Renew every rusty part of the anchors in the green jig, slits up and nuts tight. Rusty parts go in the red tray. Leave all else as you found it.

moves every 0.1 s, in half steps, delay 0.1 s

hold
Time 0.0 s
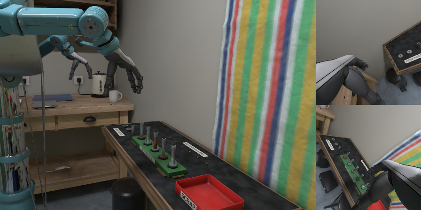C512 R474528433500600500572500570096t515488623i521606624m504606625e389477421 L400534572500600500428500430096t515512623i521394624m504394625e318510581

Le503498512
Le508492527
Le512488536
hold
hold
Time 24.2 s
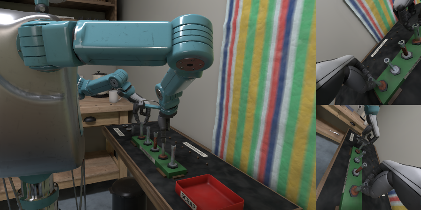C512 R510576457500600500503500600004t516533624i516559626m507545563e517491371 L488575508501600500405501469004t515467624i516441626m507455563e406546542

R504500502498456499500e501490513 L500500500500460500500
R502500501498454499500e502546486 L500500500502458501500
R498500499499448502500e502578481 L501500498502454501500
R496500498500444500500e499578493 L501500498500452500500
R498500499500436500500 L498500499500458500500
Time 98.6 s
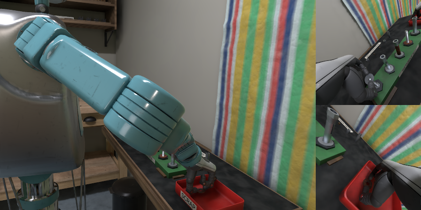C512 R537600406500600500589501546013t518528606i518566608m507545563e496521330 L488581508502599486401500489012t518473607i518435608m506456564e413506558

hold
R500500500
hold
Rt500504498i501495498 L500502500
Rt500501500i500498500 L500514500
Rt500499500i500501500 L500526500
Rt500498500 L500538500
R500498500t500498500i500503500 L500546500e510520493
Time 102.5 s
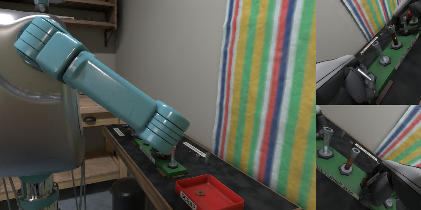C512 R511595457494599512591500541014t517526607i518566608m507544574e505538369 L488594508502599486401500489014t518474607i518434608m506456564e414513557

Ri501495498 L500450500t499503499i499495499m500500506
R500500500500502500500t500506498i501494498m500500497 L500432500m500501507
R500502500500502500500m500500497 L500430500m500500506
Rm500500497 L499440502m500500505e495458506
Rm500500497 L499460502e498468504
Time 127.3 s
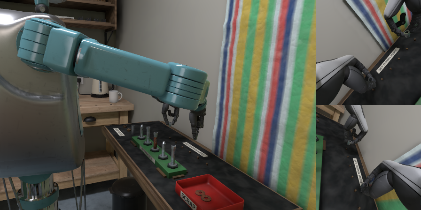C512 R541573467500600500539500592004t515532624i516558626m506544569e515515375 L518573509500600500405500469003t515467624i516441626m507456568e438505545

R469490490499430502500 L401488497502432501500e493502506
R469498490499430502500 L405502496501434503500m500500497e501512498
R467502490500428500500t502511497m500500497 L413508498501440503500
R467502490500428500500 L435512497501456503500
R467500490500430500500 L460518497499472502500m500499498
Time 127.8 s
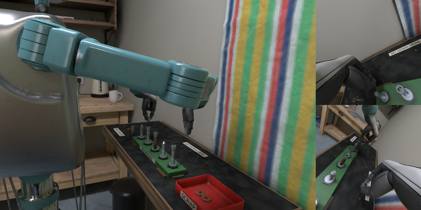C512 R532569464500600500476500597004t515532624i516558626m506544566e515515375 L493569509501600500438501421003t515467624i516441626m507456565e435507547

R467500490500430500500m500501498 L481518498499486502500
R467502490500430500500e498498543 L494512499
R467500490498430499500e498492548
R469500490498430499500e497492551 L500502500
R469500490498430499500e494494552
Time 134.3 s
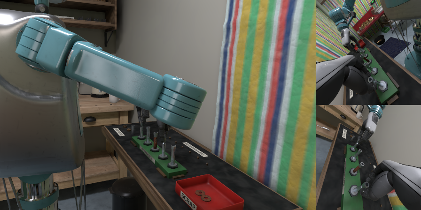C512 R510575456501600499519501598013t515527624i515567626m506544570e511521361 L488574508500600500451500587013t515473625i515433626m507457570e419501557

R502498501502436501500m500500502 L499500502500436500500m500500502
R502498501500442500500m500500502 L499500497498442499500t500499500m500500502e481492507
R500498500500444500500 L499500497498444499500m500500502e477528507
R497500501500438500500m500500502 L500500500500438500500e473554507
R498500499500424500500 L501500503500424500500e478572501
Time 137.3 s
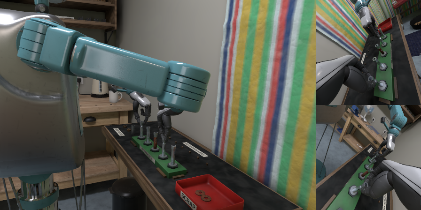C512 R511574457500600500472500596004t515532624i516558626m507544567e514514364 L488574508500600500416500554003t516466624i516439625m506456568e412501559

R500502500500566500500m500500497 L502500501500566500500
R500502500500572500500 L501500498500574500500e522538490
R501502498500580500500 L499498497500582500500m500500497e529554485
R501502498500590500500t503510497m500501498 L497500497499590502500
R502500501502598501500 L499500497500598500500
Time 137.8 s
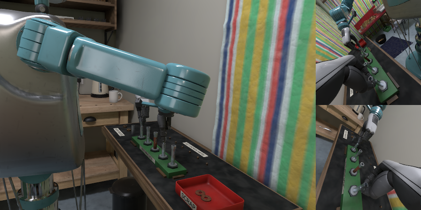C512 R510574456500600499539501592004t515533624i516559626m507544564e513518363 L488574508500600500470500595003t516466624i516439625m506456564e419508556

R502500501502604501500 L501500498498604499500m500499499
R503502499500606500500 L500500500500606500500e584506450
R500502500498608499500 L498500499500608500500
R500500500498608499500 L497500501503608499500e582488441
R498500499498582499500 L499500502503584499500
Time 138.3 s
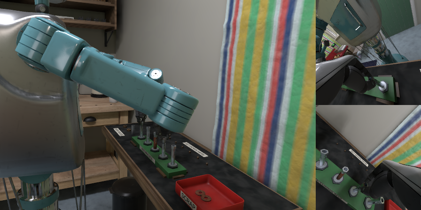C512 R511574457499600500598501520004t516532624i516559626m507545563e509530381 L487574507500600499562501579003t516466624i516439625m507455562e440510543

R498500499498542499500 L501498503502542501500
R498500499498512499500
hold
L500500500
Rt501505499i500495499 Lt500496499i501504499
R500500500500498500500t499500500i500499500 Lt499500500i500500501
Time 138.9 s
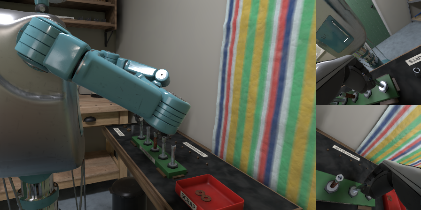C512 R511574456500600500600500502004t516532624i516559626m507545563e508532386 L487574508499600499575501566003t516466624i516439625m507455562e444509539

R500500500500496500500t500499500i500501500 L500500500501496498500t500501500i500499500
R500502500500492500500t500498500i500501500 L500500500500490500500t500502500i500499500
R500502500500468500500t501498500i500502500 L500500500500468500500t500502500i500498499
R500500500500430500500t501497500i500503500 L500500500500430500500t500502500e453498540
R500500500500402500500t500496500i499506499m500499504 L500500500500402500500
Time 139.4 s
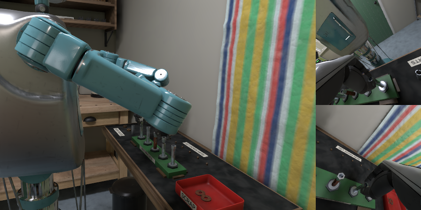C512 R511574456500600500599500513008t515530624i516561626m507545563e508532384 L488574508500600500567500574007t515468624i516437625m507455563e442510541

R500500500500392500500t499498500e516454411 L500500500500392500500
R500500500499390502500m500499508 L500500500500390500500t500501500m500500501e412492554
R500498500499390502500i500501500m500500505 L499500502500390500500
R500498500502400501500m499500504 L499500502498398499500t500501500m500501502e427478535
R500498500502414501500m499500502e511448485 L500500500498412499500t500502500m500501505e447468524
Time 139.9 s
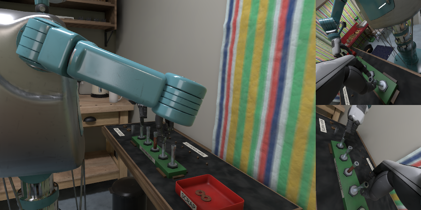C512 R511575456500600498546502589013t515527624i515567625m507544570e512520364 L488574508499600501479499598009t515470624i515435625m507455563e422508555

R502498501502424501500m500500502 L500498500499424497500t500502500i500499500m500501504
R504500502500430500500m500500502 L500500500498428499500t500502500m500502505
R502500501500432500500m500500502 L499500497498430499500m500500506e477496507
R500500500499432502500m500500502 L501500498500432500500
R497500501499428502500 L500500500500430500500m500499504
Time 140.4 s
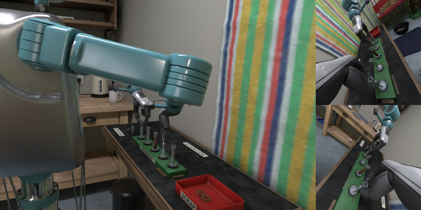C512 R511574457501600499478501598013t515527624i516567625m506544573e515511364 L487574508500600500420500559011t515472624i515434625m507458570e412502559

R497500501500420500500 L501500503500422500500
R497498501500414500500 L503500503500414500500i500500501
R498500499500406500500 L504498502501404498500
R498500499500398500500e496500595 L504498502501396498500
R498500499500394500500 L502498501501390498500
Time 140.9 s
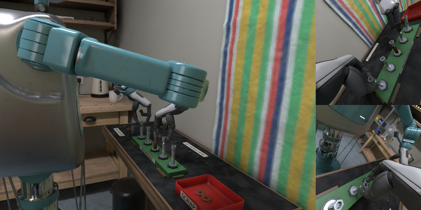C512 R510574456500600500412500548013t515527624i516566625m506544574e515515384 L487574508500600500402500480012t515472624i515434626m507457574e416513556

R500500500498394499500e485484605 L500500500501392498500e583538452
R500500500498426499500 L498500499502426501500
L500500500502470501500
R501500498499494497500
hold
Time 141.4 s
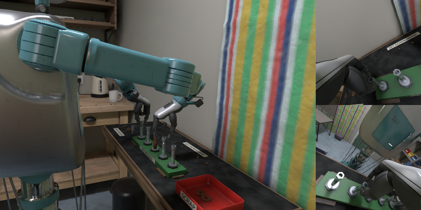C512 R510574457500600500401500489013t515527624i516566625m506544574e512513399 L488574508501600500433501426011t515472624i516434626m507457574e428518549

Rt500502500i499499500 Li500503500
R500500500500502500500t500506500i500495500 L500500500500498500500t500496501i500506500
R500500500 L500500500500496500500i500507500
R500500500500504500500t500505500i500495500 Lt500496500i500507499
R500500500500506500500t500505500i500495500 L500502500500502500500t500494500i501507500
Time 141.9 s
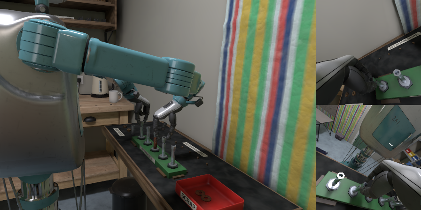C512 R510574456500600500401500489006t515532625i516562626m506544574e512513398 L488574508501600500434501425006t515469625i515440626m507457574e429519549

R500500500500508500500t500500499i500495500 L500502500500508500500t500497499i500503499
R502502501500514500500t501503499i501496499 L500500500500514500500t500493498i501507498m500500499
R502502501500544500500t501508497i501493497m500500498e509498460 L500500500499544502500t501489497i502511496m500500497
R500502500501580498500t502513496i502491496m500500497 L500502500499582502500t501488497i502511496
R501500498501602498500i501492497m500500497 L498500499500604500500t501488497i502512496m500500497
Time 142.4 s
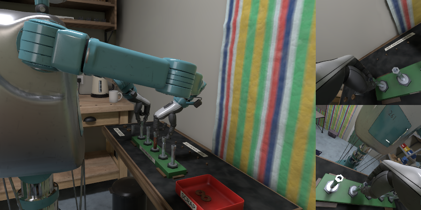C512 R510574457501600499401501514004t515533624i516559625m506544573e514513389 L488574508500600500418500443003t515468625i516441626m507457572e421515553

R500500500502606501500i501491497m500500497e510496397 L499500497498610499500m500500497e426456537
R502500501502600501500t501510497m500500497 L498502499498602499500m500500497
R502500501502590501500m500500497 L500502500498592499500e473450516
R500500500502582501500 L500500500500584500500m500500497
R501500498502574501500t502510497m500500497 L502500501500574500500
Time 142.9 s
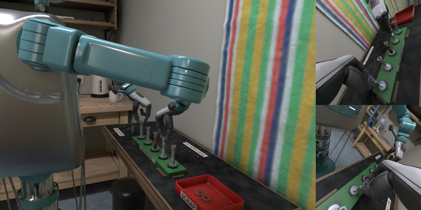C512 R511574457501600499443501582003t515534624i516560625m507544569e516511371 L487574508500600500403500523003t515467625i516441626m507457568e411506559

R500500500502566501500 L502502501498566499500
R500500500502564501500 L501500503500564500500m500500497
R500500500499568502500m500500497 L500500500500568500500e519522493
R500500500499572502500 L499500497499576502500e523544488
R502500501500578500500e492540499 L497500497499582502500m500499499
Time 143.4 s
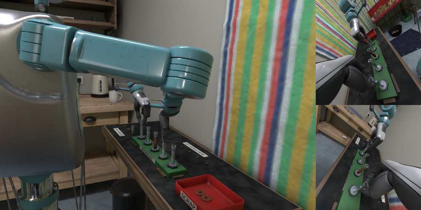C512 R510574456500600499502501600003t515534624i516560625m507544566e515508363 L488574508500600501435500576003t516467625i516441626m507456564e414502558

R502500501501590498500m500501498 L499500497500592500500
R502500501503602499500 L501500498498602499500
R502500501503608499500e495544564 L500500500498608499500
R502500501500610500500 L498502499500610500500
R502500501498608499500 L498500499503610499500e586496440
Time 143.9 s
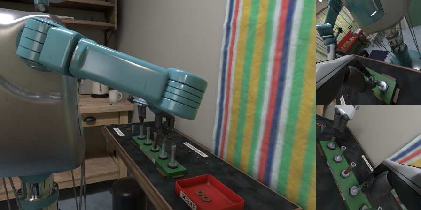C512 R511575456499600500576501565004t515534624i516560625m507545562e513519370 L488574508500600499515501599004t516467625i516441626m507455563e429510550

R501500498498600499500 L500500500503602499500e575484442
R499500497498564499500 L499500502502566501500
R498500499498526499500
hold
hold
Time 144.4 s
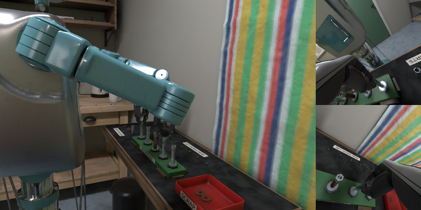C512 R511575456499600500600501502004t515534624i516560625m507545562e510527387 L487574508500600499575501566004t516467625i516441626m507455563e444508539

R500500500500498500500t502508498i501493498 Lt500491497i501509497
R500500500500496500500t500503499i500498499 L500500500500498500500t500497499i501503499
R500500500500494500500t500499500i500501500 L500500500500494500500t500501500i500499500
R500500500500484500500t500498500i500501500 L500500500500484500500t500501500i500499500
R500500500500448500500t500498500i500501500 L500500500501450498500t500502500i499498500e471498531
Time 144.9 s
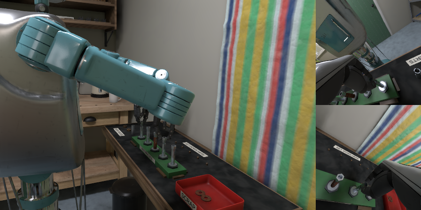C512 R511575456500600500600500505005t515533624i515561625m507545562e510527386 L487574508499600500574501568005t515468625i516440626m507455563e444508540

R500500500500412500500t500498500i500502500e519462425 L500502500501414498500t500502500i499498500
R500500500500396500500t500497500i500503500 L500500500500396500500t500505500i499494500m500500502
R500498500500390500500t500498500 L502498501498394499500m500501505
R498500499499390502500e507452431 L502500501498394499500t500503500m500501504e417488548
R498500499499392502500m500499502 L502500501500396500500t500500499m499501507
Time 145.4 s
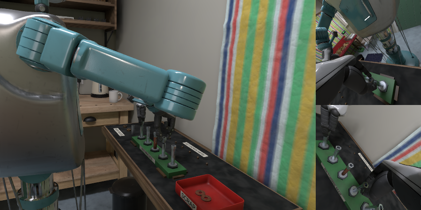C512 R511575456500600499563501578011t514529624i516564625m507545562e514516366 L488575508500600500500500600013t515474625i515434626m507456567e425507554

R500500500502404501500i500501500m500499507e509440480 L500500500498408499500i500500499
R502498501502418501500t501499500m500498507 L499498502498420499500t500499500m499500505e456468520
R504498502502428501500m500500504 L499500502500428500500m500500502
R502498501500432500500m500500502 L500500500500432500500m500499502
R501500503500434500500i500501500m500500502e502514521 L499500497498436499500e480498506
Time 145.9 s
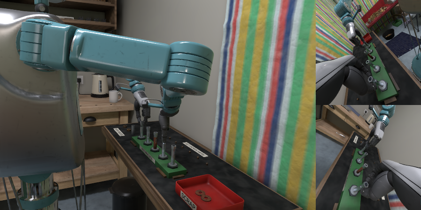C512 R510575456500600499495501600011t515528624i516566625m507543569e516505364 L488575508500600501435499576013t515473624i515433625m506457573e415501558

R499500502500434500500e497544521 L500498500498438499500e475528506
R497500501499426502500m499500502 L500500500500428500500m500500501e475558502
R498500499499412502500m499500502 L501502503502414501500e487570494
R497500501500400500500m500500502 L503500503501402498500
R498500499500394500500m500500502 L504498502501396498500
